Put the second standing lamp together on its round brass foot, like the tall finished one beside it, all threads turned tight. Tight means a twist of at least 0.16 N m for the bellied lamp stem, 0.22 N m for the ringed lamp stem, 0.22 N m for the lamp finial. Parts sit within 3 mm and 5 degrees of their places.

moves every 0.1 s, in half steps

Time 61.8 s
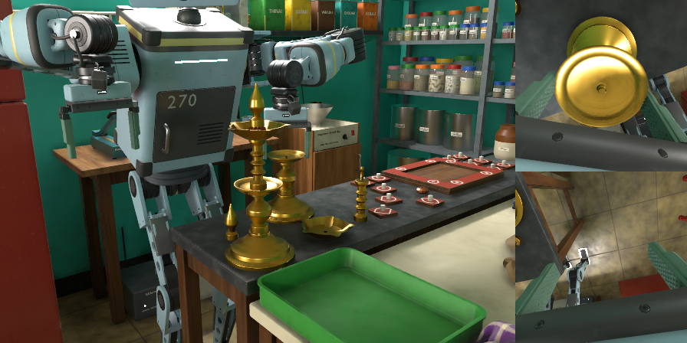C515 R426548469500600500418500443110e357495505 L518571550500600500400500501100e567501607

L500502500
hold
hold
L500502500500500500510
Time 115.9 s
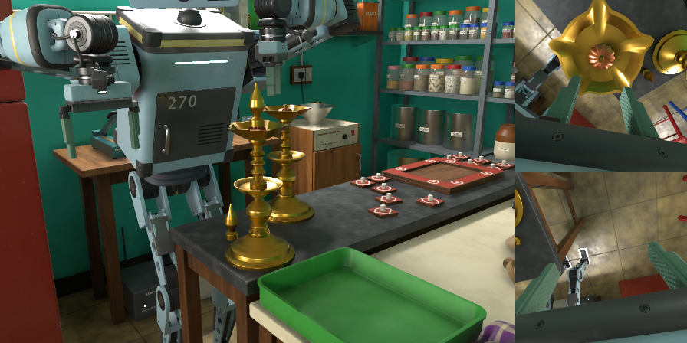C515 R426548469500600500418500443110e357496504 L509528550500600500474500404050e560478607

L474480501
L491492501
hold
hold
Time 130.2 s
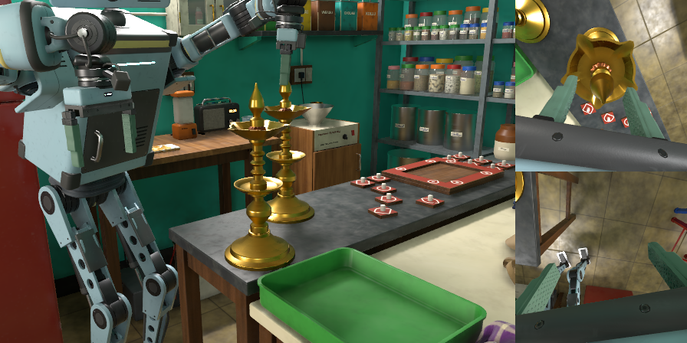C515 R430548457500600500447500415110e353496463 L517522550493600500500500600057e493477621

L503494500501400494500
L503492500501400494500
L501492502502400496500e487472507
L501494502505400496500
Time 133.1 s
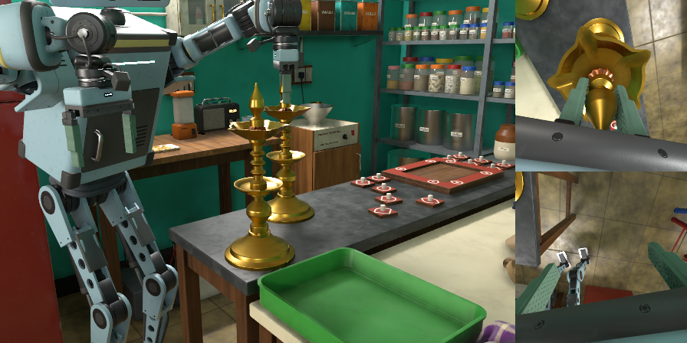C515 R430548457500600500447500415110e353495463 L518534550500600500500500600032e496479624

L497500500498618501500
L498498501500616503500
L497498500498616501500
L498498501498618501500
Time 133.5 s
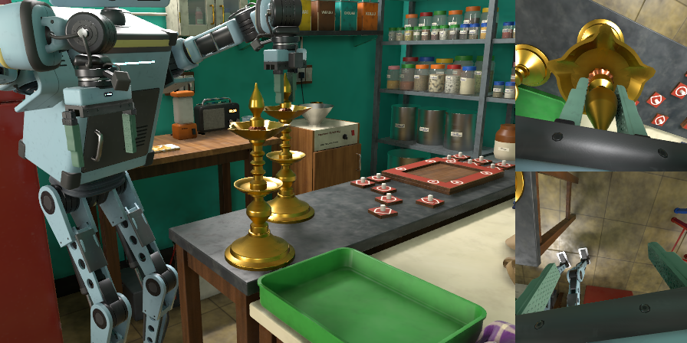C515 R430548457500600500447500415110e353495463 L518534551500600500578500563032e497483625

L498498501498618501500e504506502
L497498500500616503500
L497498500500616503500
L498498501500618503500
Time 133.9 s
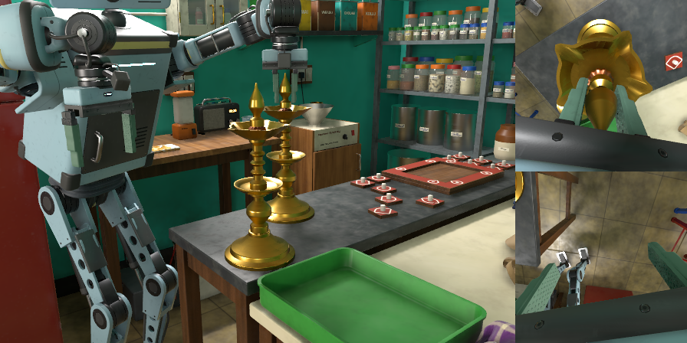C515 R430548457500600500447500415110e353496463 L518534551500600500598500480032e498485625

L498498501500618503500
L500498500500618503500
L499498498500616503500
L499498498501616502500e499504496
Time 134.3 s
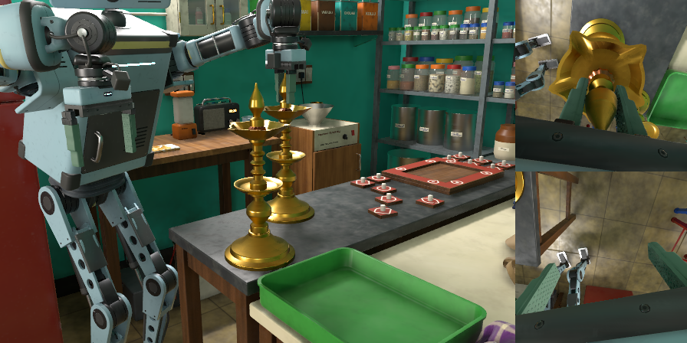C515 R430548457500600500447500415110e353496463 L518534551500600500546500411032e499488625

L500498500501616502500
L500498500501618502500
L500498500501618502500
L499498498501616502500
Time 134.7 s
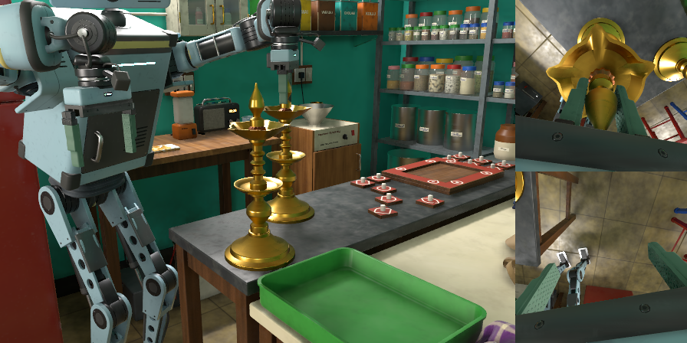C515 R430548457500600500447500415110e353496463 L518534551500600500461500408032e500490625

L499498498500602500500
L499498498500582500500
L499498498500548500500
hold
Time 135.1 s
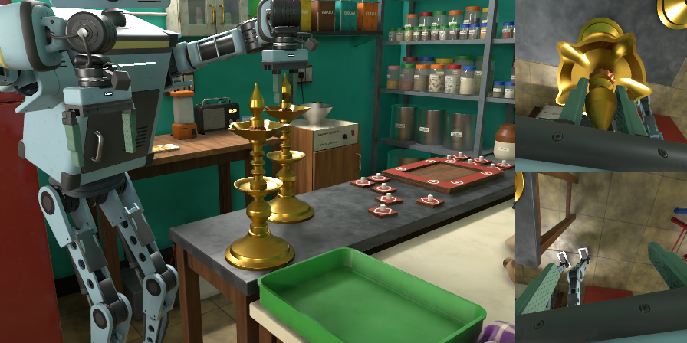C515 R430548457500600500447500415110e353496463 L518534551500600500416500445032e500492624

hold
hold
L499498498500494500510
L499498498500480500500
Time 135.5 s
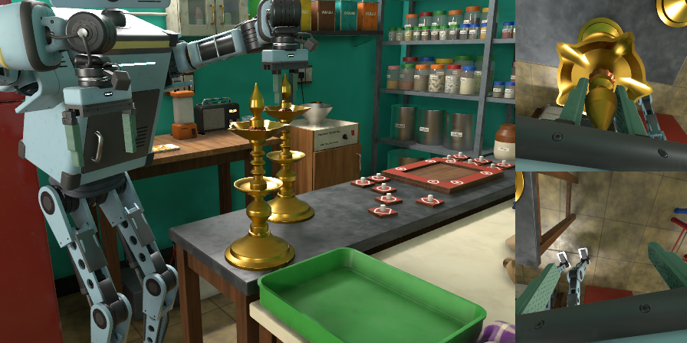C515 R430548457500600500447500415110e353496463 L518534551500600500417500445034e500492624

L500498500502442499500e496488498
L501500502502404499500
L501500502500388500500
L500502500500384500500
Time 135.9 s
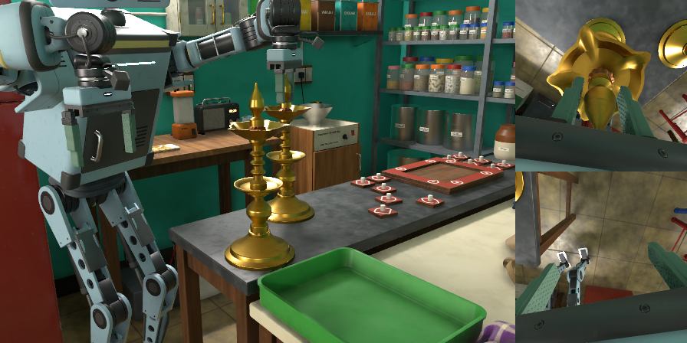C515 R430548457500600500447500415110e353496463 L518534550500600500463500407042e500490624

L501500502500384500500
L500500500500384500500e497486502
L500500500500384500500
L498500501502386499500
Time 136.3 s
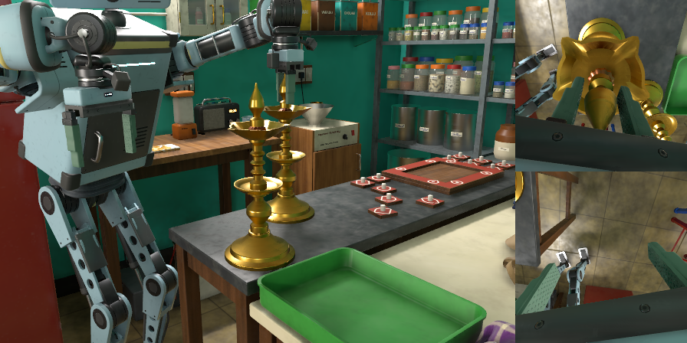C515 R430548457500600500447500415110e353496462 L518534550499600500548501412042e499488624

L498498501502384499500
L500502500500384500500
L500500500499384498500
L501500502500386500500e496484501
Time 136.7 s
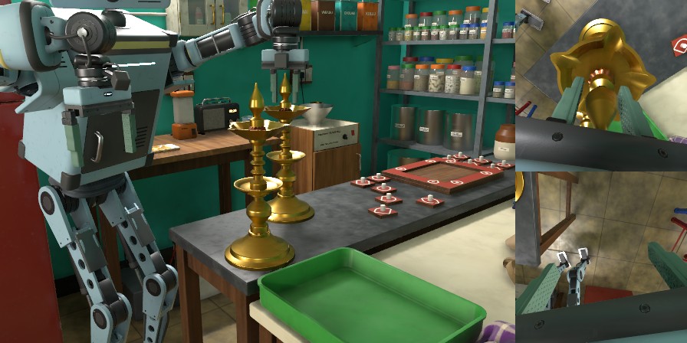C515 R430548457500600500447500415110e353496462 L518534551499600500598501481042e499486625

L500500500500386500500
L500500500502384499500
L498502501502384499500
L500498500500384500500
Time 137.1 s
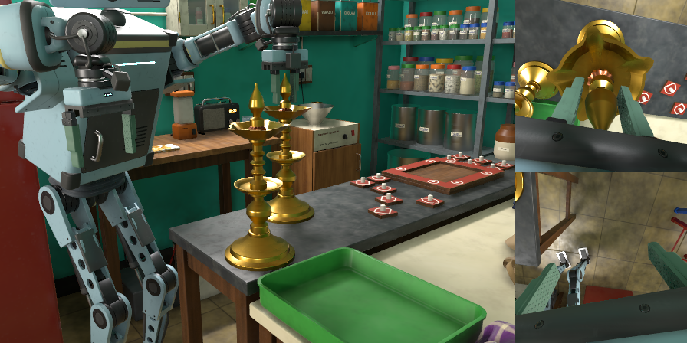C515 R430548457500600500447500415110e353496463 L518534551499600500578500563042e497483625

L500500500500386500500e493480497
L500500500502384499500
L500498500502384499500
L500500500502386499500
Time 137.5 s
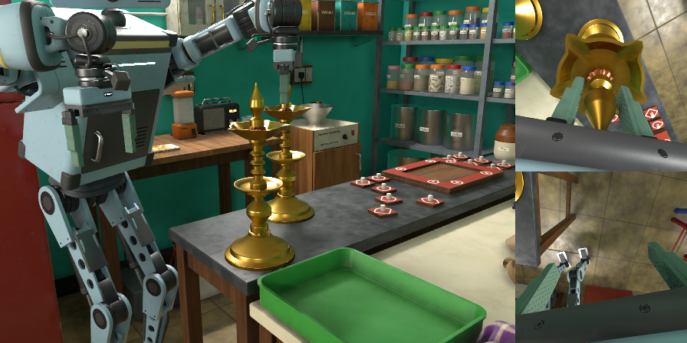C515 R430548457500600500447500415110e353496463 L518534551499600500502500600042e496479624

L500502500502386499500
L500500500500384500500
L500498500500384500500
L500500500502388499500
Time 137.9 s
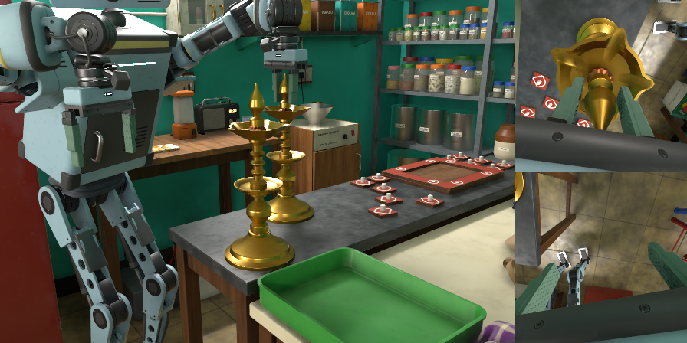C515 R430548457500600500447500415110e353496463 L518534550499600500425500566042e494476624

L500502500502400499500
L500500500500418500500e489482498
L500500500500454500500
L500498500500484500500
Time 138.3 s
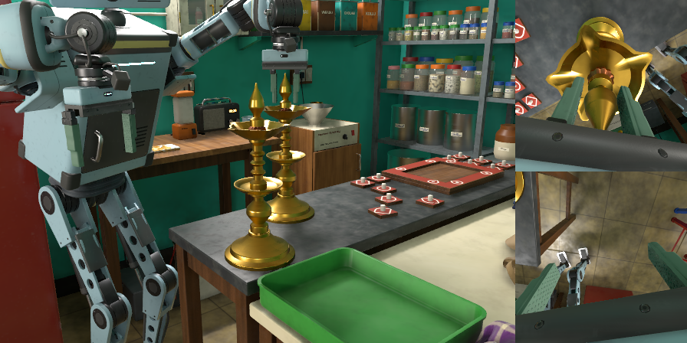C515 R430548457500600500447500415110e353496463 L518534550500600500401500513042e492473623

L500500500500498500500
hold
L500500500500502500460
L501500502500508500460
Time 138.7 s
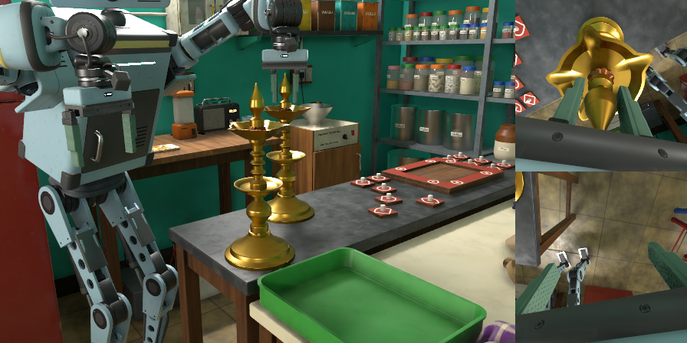C515 R430548457500600500447500415110e353496463 L518534550500600500401500512033e492473623

L501500502500520500466
L500500500500558500500
L500500500500596500500
L500500500498614501500
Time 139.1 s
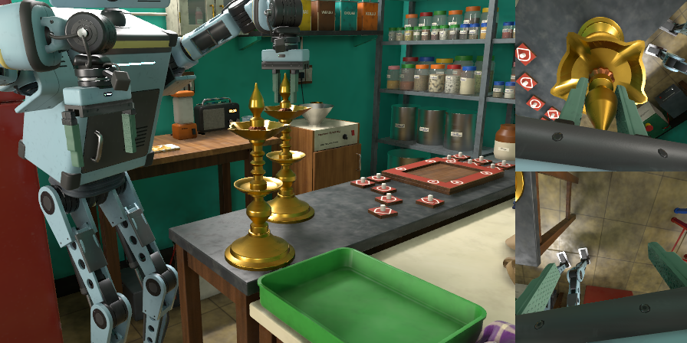C515 R430548457500600500447500415110e353496463 L518534550500600500414500551032e493475623

L500500500498618501500
L500500500498616501500
L500500500500616500500
L500500500500616500500e506510501
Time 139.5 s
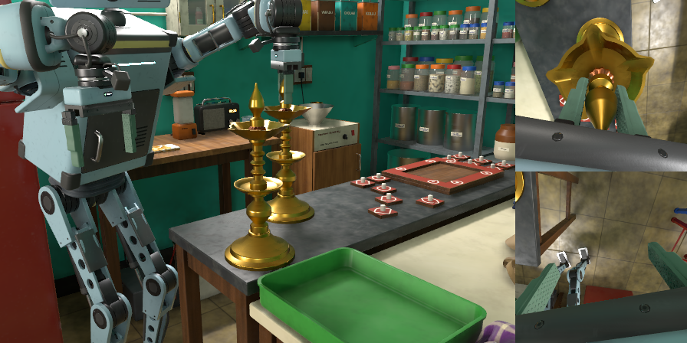C515 R430548457500600500447500415110e353496463 L518534550500600500485500599032e496479624

L500500500498618501500
L500500500498618501500
L500500500498616501500
L500500500498618501500
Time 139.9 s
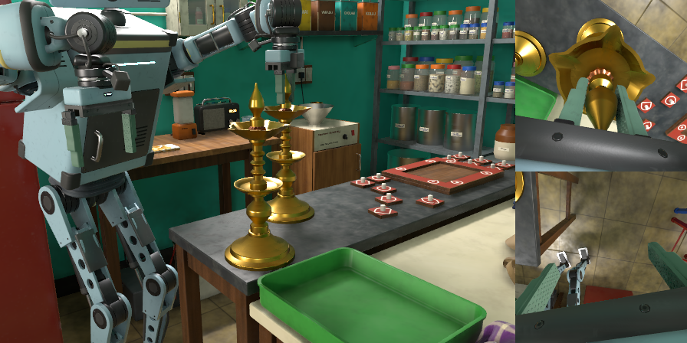C515 R430548457500600500447500415110e353496463 L518534550500600500567500574032e497482624

L500500500500618503500
L500500500500618503500
L500500500500616503500e503508500
L500498500500616503500
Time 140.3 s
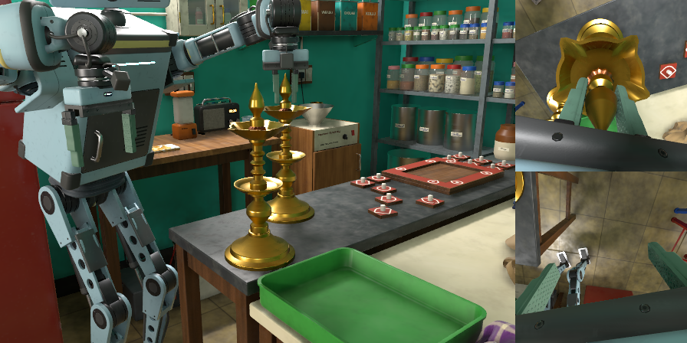C515 R430548457500600500447500415110e353496463 L518534550501600500600499495032e498485625

L500498500500616503500
L500498500500618503500
L500498500500618503500
L500498500501616502500
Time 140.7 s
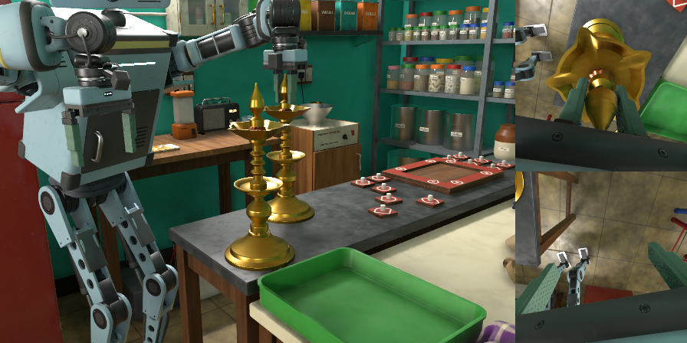C515 R430548457500600500447500415110e353496463 L518534550500600499560499420032e499488625

L500498500501616502500e500506497
L500498500501618502500
L500498500501618502500
L500498500503618500500
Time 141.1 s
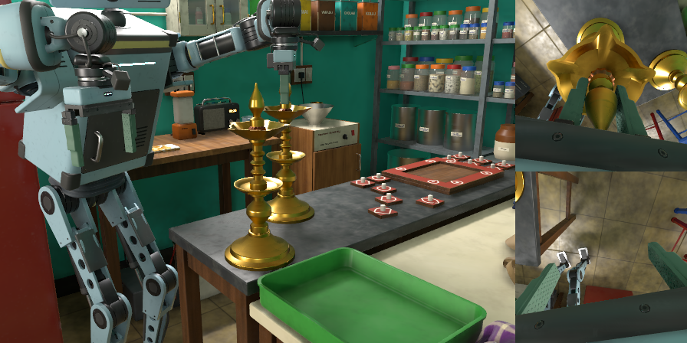C515 R430548457500600500447500415110e353496463 L518534551500600499476499403032e500490625

L500498500502614499500
L500498500502600499500
L500498500502582499500
L500498500502548499500e498494497
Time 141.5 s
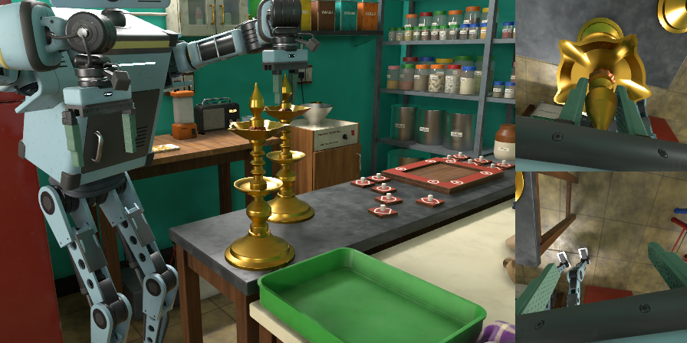C515 R430548457500600500447500415110e353496463 L518534551499600499416499445032e500492625

L500498500502518499500
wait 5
L500496500
hold
hold
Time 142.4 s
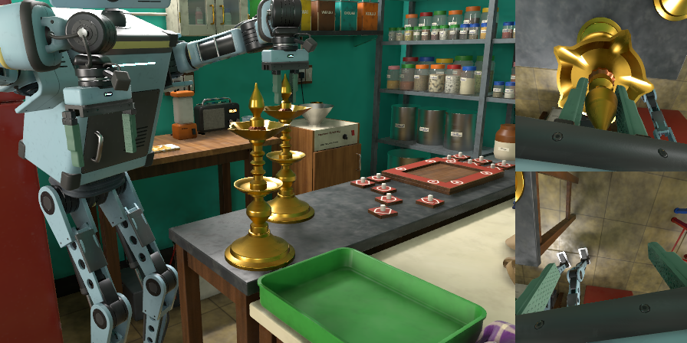C515 R430548457500600500447500415110e353496463 L518534551499600500412499452032e500491625

L500496500502492499510
L502496499502478499509
L499498498502442499500
L500502500500406500500
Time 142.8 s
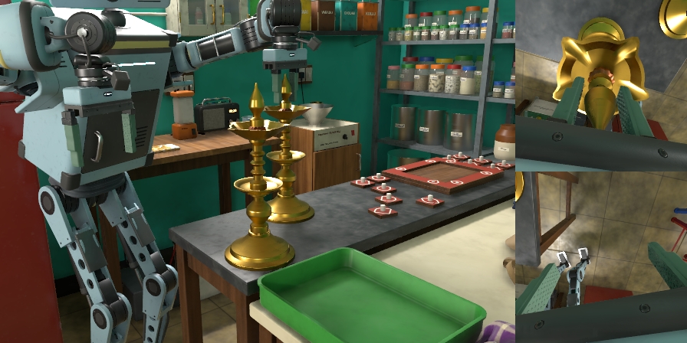C515 R430548457500600500447500415110e353496463 L518534550500600500431500427041e500491624

L500502500500386500500
L500500500500382500500
L500500500502382499500e496488501
L500500500502384499500
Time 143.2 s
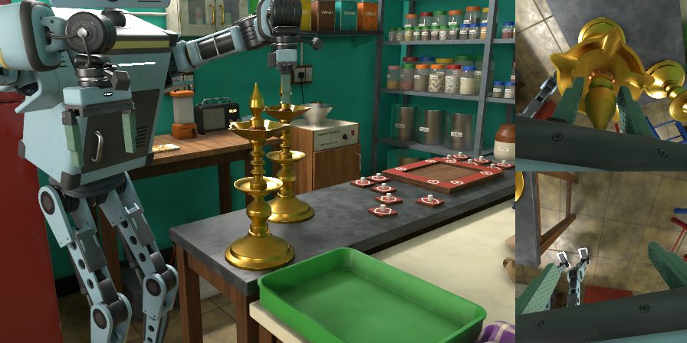C515 R430548457500600500447500415110e353496463 L518534550500600500513500401041e499489624

L500500500500384500500
L500502500500384500500
L501500502500384500500e497486502
L498498501500384500500
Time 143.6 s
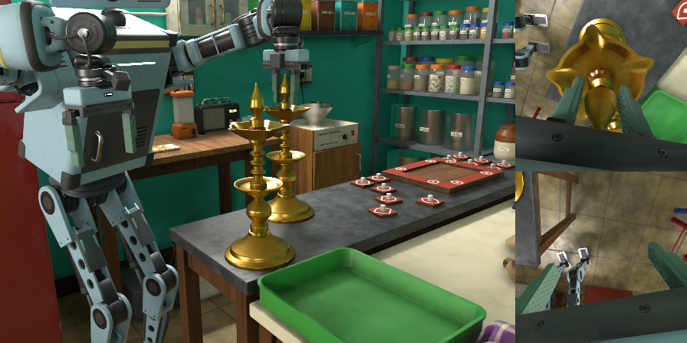C515 R430548457500600500447500415110e353496463 L518534550499600500584501446041e499487624

L500498500502382499500
L500500500502382499500
L500500500500382497500
L500500500499382498500
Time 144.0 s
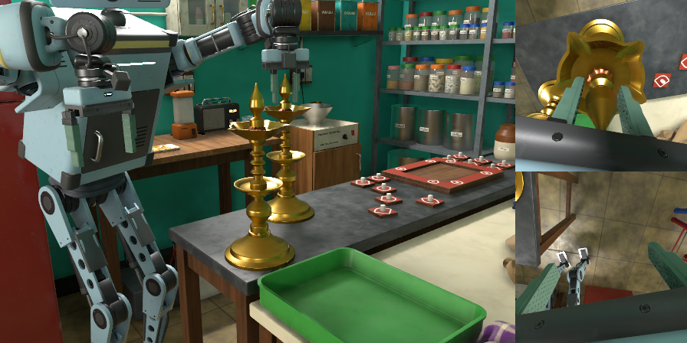C515 R430548457500600500447500415110e353496463 L518534550500600500595500532041e498485624

L500500500500384500500e493482500
L501500502500384500500
L500500500500384500500
L500500500502384499500
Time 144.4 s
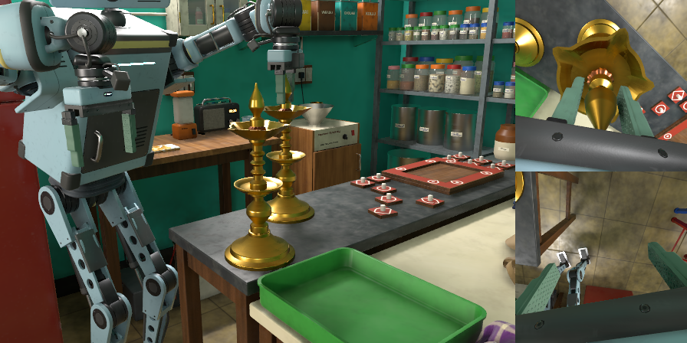C515 R430548457500600500447500415110e353496463 L518534551499600500536500593041e497481625

L500498500502382499500
L500500500500384500500
Re499500498 L500502500500384500500e490480497
L500500500502382499500
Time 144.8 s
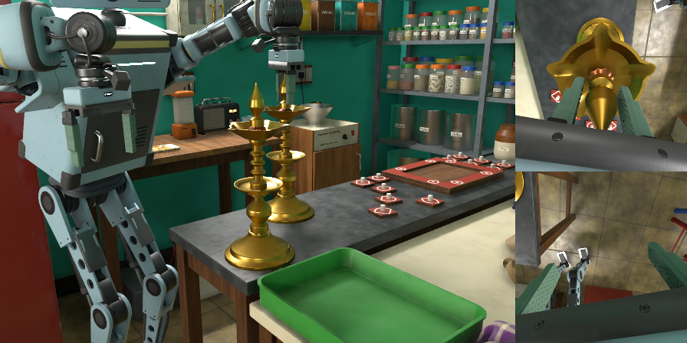C515 R430548457500600500447500415110e353496463 L518534550500600500451500587041e495478624

L498498501502384499500
L500500500500386500500
L500500500500398500500
L500500500502418499500
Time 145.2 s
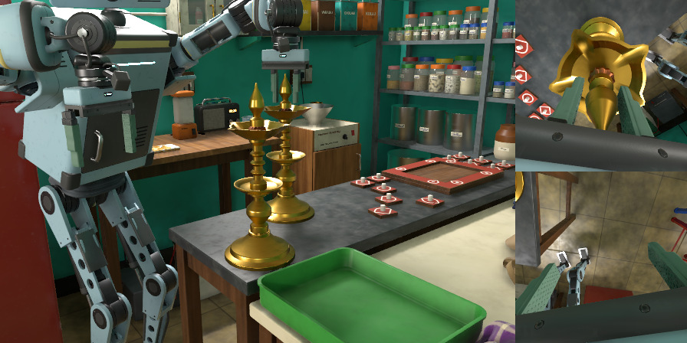C515 R430548457500600500447500415110e353496463 L518534550500600500403500525041e493475623

L500500500500454500500
L500500500500484500500
hold
hold
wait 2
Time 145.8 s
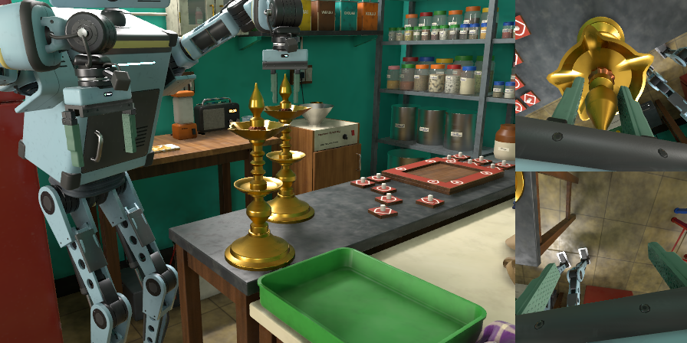C515 R430548457500600500447500415110e353496463 L518534550500600500401500512041e493474623

L500502500
hold
hold
hold
L500500500500506500460
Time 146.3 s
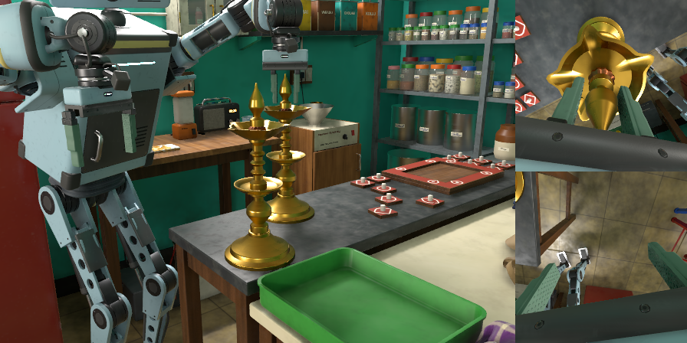C515 R430548457500600500447500415110e353496463 L518534550500600500401500512041e493474623

L501500502500520500460
L501500502498558501465
L500500500498596501500
L500500500498614501500
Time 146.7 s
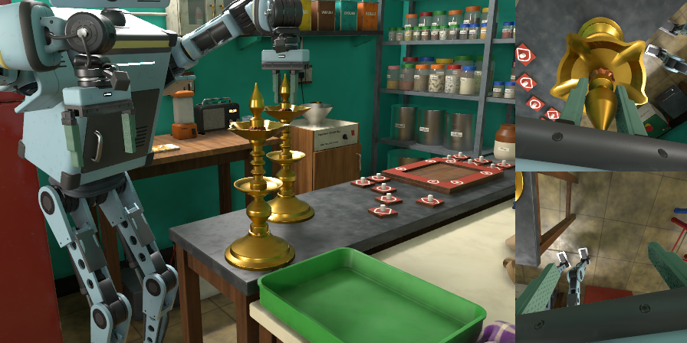C515 R430548457500600500447500415110e353496463 L518534550500600500414500551032e494476624

L500500500500618500500e505510504
L500500500500616500500
L500500500498616501500
L498500501500618503500
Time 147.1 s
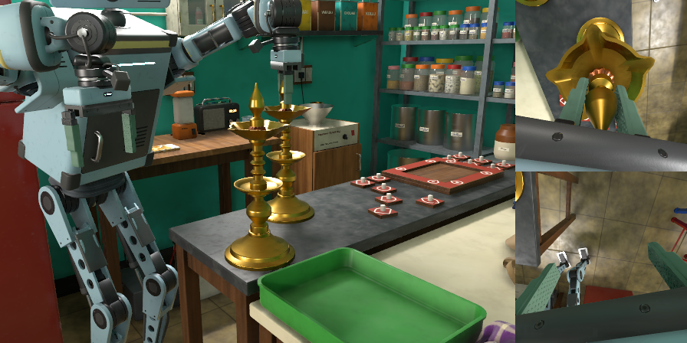C515 R430548457500600500447500415110e353496463 L518534550500600500485500599032e496479624

L498500501500618500500
L500500500500616500500
L500500500498618501500
L498500501500618503500
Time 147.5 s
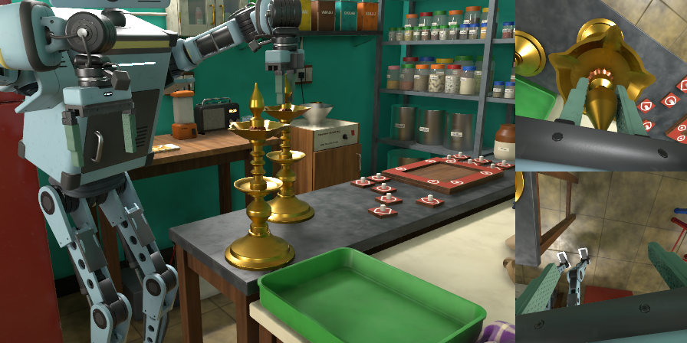C515 R430548457500600500447500415110e353496463 L518534551500600500567500574032e497483625

L498500501500618503500e504510499
L500500500500616503500
L500500500498616501500
L498500501500618503500
